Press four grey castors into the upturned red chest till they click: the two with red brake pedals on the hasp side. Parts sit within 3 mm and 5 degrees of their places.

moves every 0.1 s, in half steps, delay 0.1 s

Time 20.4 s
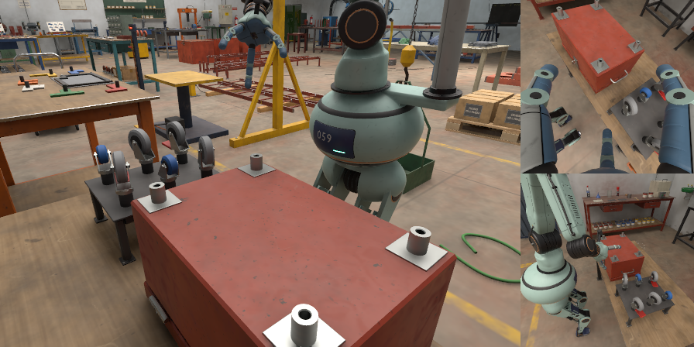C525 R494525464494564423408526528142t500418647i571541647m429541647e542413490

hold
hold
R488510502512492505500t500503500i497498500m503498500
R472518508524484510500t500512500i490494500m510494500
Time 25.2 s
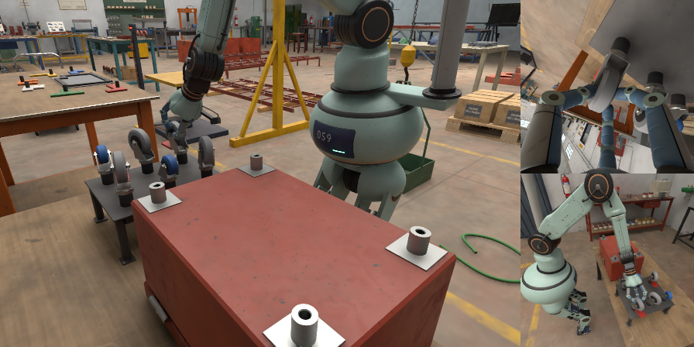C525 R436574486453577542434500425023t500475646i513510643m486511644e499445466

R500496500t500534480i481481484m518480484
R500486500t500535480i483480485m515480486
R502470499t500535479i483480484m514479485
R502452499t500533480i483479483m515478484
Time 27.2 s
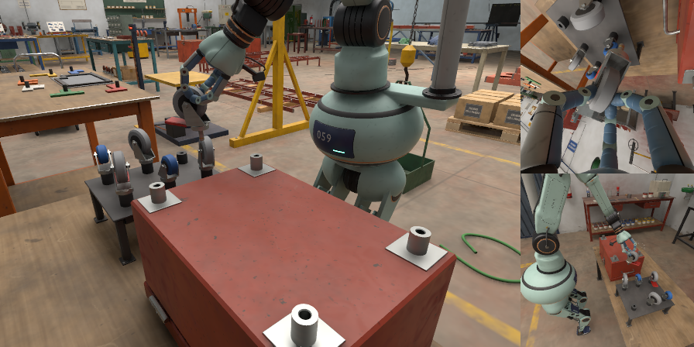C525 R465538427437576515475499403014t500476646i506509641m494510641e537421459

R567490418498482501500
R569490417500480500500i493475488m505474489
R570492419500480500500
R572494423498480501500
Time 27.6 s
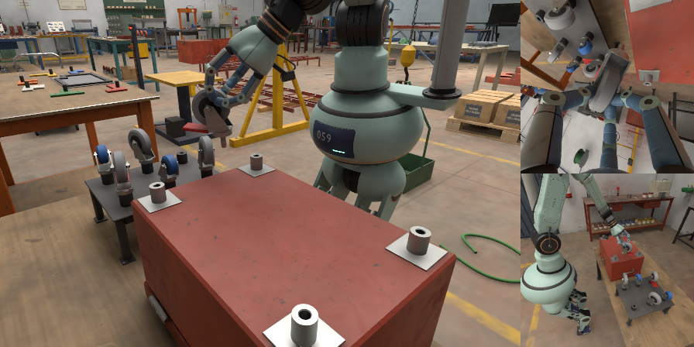C525 R480535409435576506489498401014t500476646i506509641m494509641e544421455

R574494422499480503500i494475488m504475489
R574494422501480502500
R575494424500480500500
R578496426500480500500
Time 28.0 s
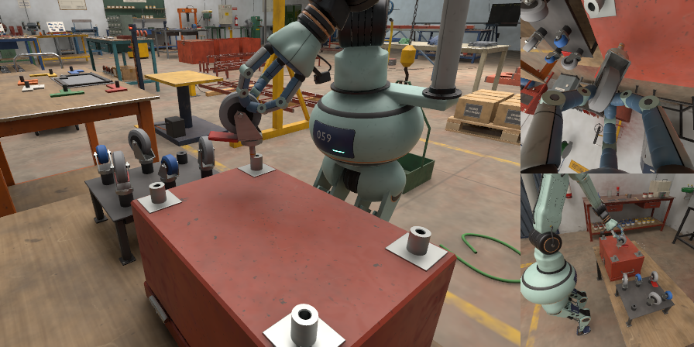C525 R496534392434575496504499400014t500475646i506509641m494509641e549422450

R578496429498480501500
R580498430498480501500t500537476
R581498431500480500500
R582498433500480500500
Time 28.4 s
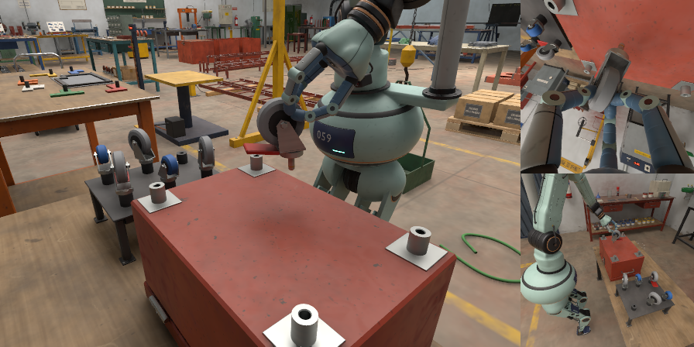C525 R513533375435574486519498402014t500475646i506509641m494509642e555424444

R583498435498480501500
R587500438498480501500
R586500440500480500500
R588502444500480500500
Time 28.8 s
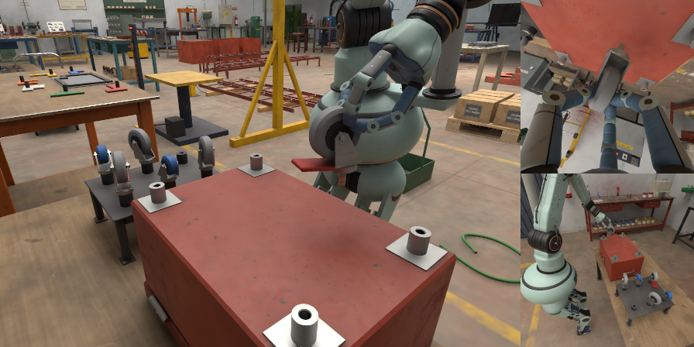C525 R532533360437574477533498406014t500476646i506509641m494509642e562427438

R586504449498480501500
R578502460498482501500t500537475i495475489m504475490
R565500469500486500500
R536500483500492500500
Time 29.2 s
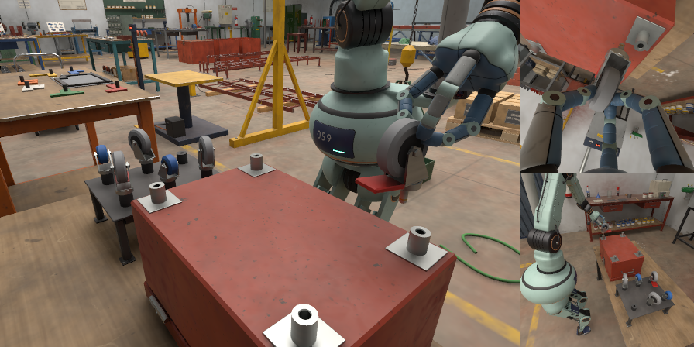C525 R550534349441574468546498411014t500476646i506509641m494509642e570431433

hold
hold
hold
hold
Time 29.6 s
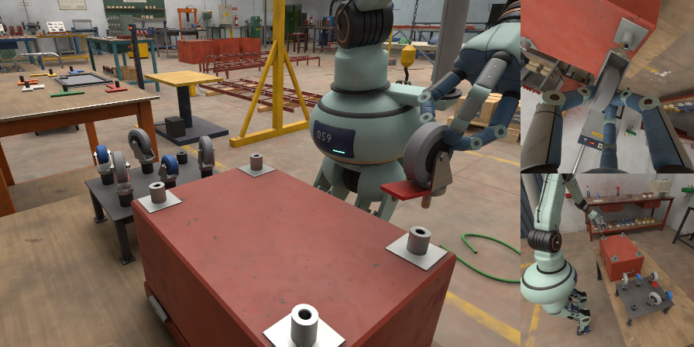C525 R555534346442574466549498413014t500476646i506509642m494509642e572432431

hold
R495506487497502504500
R491516475494502506500
R495522478494502506500
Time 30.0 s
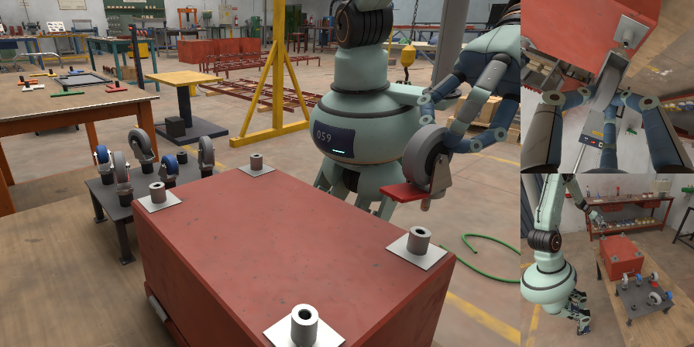C525 R554536344440572465548498413014t500476646i506509642m494509642e572433430

R499518489496502505500
R499514498
R500510500498500501500
R500508500
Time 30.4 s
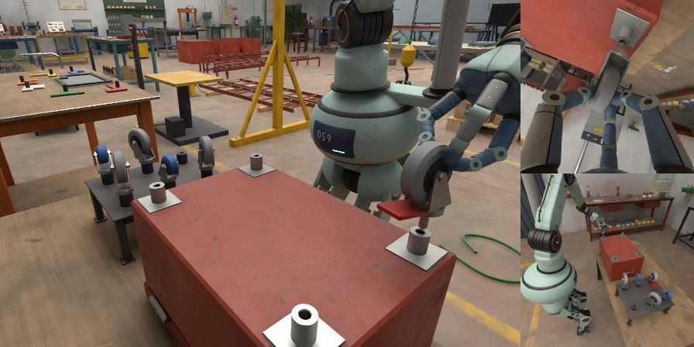C525 R554540342438570464547497412014t500476646i506509642m494509642e573437426

R501510502
R501512502
R500512500
R500506500
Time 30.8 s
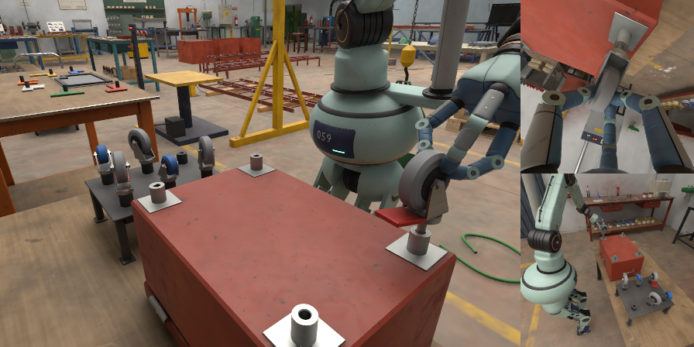C525 R554542342438570464548496412014t500476646i506509642m494509642e574438425

hold
hold
hold
R501508502502500499500
R501516502
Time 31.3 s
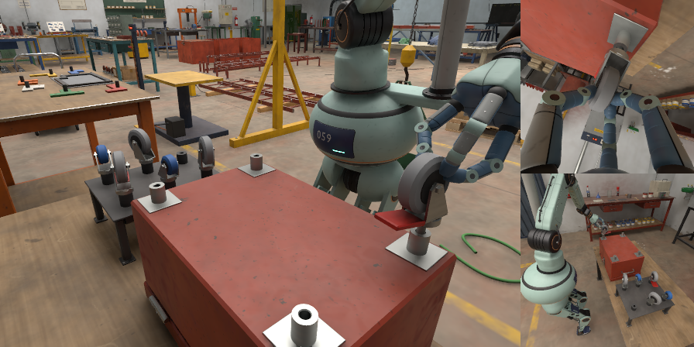C525 R554543342438570464548496412014t500476646i506509642m494509642e574439425

R500518500
R500516500
R501514502
R501514502
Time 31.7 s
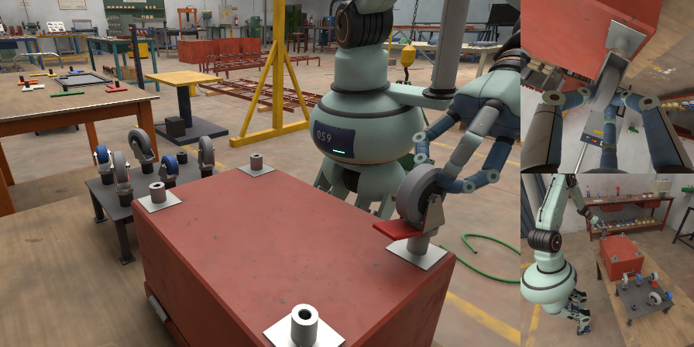C525 R553547342439571464547497412014t500476646i506509642m494509642e574441423

R502518504
R501522502
Rt500533481i479482478m523482477
R501518502501502497500
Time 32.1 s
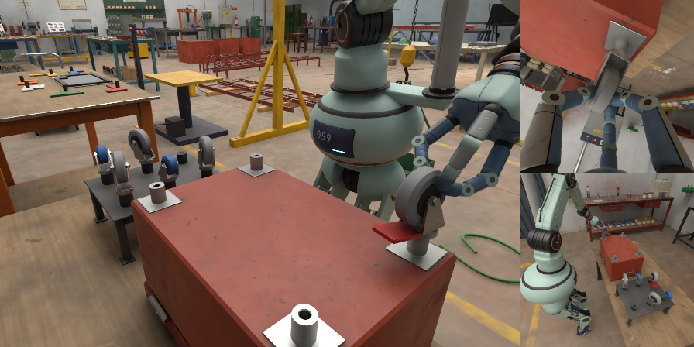C525 R553548342438570464548497412014t500476645i505509641m492509642e574442422

hold
Rt500532482i481481480m522481479
hold
R504520503
R504524503
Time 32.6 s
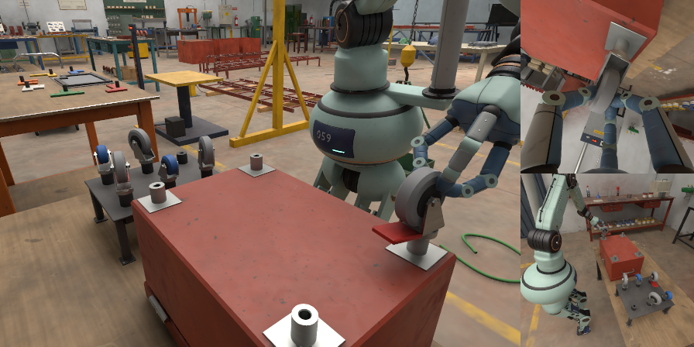C525 R553548342438570464547497412015t500476645i504510640m493510641e574442422

hold
hold
R503510501i482481481
R503498501
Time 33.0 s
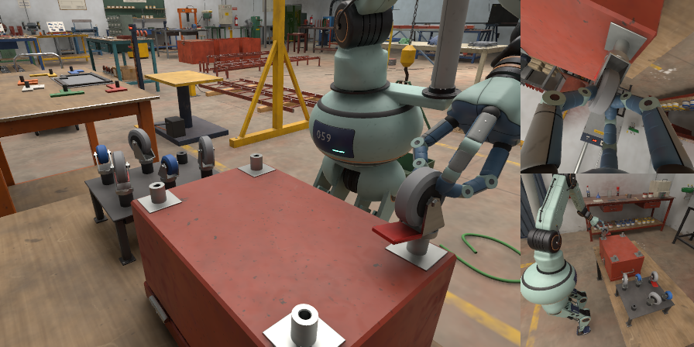C525 R553548342438570464547497412015t500477645i503510640m493510641e574442422

R503494501
R503494501i481481480
R504494503
hold
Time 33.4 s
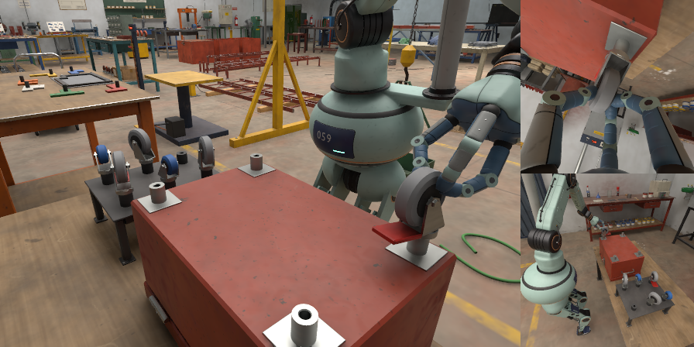C525 R553548342439571465547497412015t500477645i505510641m494511641e574441422

R505494502
hold
R503496501t500525487i484486485m517486485
R503498501t500509497i494494496m506494496
R504500503t500499500i501500500m499500500
R503502501t500497500i502501500m497501500
R503502501t500496499i504502500m496502500
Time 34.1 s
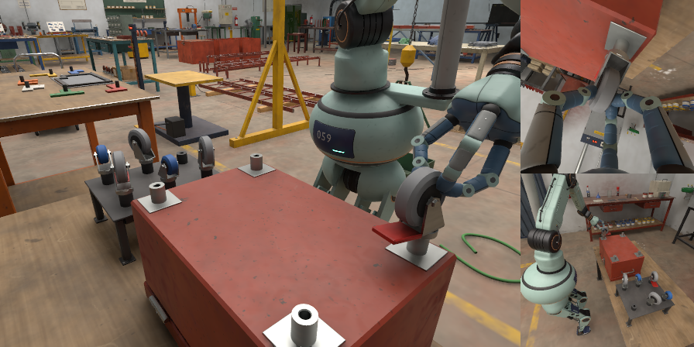C525 R553548342439571465547497412017t500475646i505511641m493512642e574441422

Rt500486500i519507503m482507503
Rt500484501i521507505m479507504
Rt500492501i519505504m482505504
Rt500500501i511502503m490502502
